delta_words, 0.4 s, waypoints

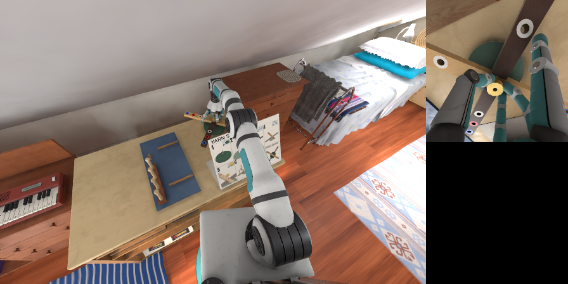R 16 741 785, 0 100 0, 67 0 -74, 24, tips 0 -20 146, 94 -31 144, 14 10 144, -3 23 145, -91 -30 145. Base. Camera 828, 0 79 61, 100 0 0

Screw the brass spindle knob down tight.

R left 3 near 3 tipaway 0 open 6t500494500i503499498m502506500r493502500l496499498 B500500500
